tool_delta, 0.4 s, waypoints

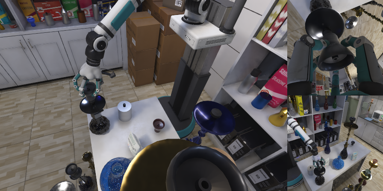R -251 556 523, -29 92 -25, -73 -38 -57, 65, tips 0 -34 144, 33 -11 145, 26 36 146, -23 35 145, -33 -10 145. Camera 929, 4 74 67, 100 -5 0

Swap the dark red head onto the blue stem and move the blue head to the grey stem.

R497497511500500501485t501532483i458517469m472458471r527459472l540517472
